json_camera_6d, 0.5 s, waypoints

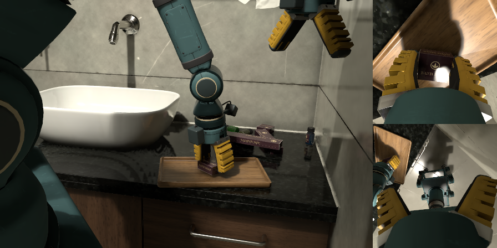R 199 -117 595, -2 96 28, 53 25 -81, 87. L 65 90 845, 11 91 39, 64 23 -73, 48. Camera 1154, 2 -96 -28
{"right": {"position": [0.199, -0.117, 0.595], "rotation": [0.850, -0.134, 0.509, 0.526, 0.249, -0.813], "gripper": 0.087}, "left": {"position": [0.065, 0.090, 0.845], "rotation": [0.760, -0.331, 0.560, 0.641, 0.235, -0.731], "gripper": 0.048}}

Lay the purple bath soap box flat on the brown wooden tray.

{"right": {"position": [0.198, -0.117, 0.595], "rotation": [0.850, -0.134, 0.509, 0.526, 0.249, -0.813], "gripper": 0.087}, "left": {"position": [0.066, 0.098, 0.846], "rotation": [0.758, -0.332, 0.561, 0.642, 0.225, -0.733], "gripper": 0.038}}
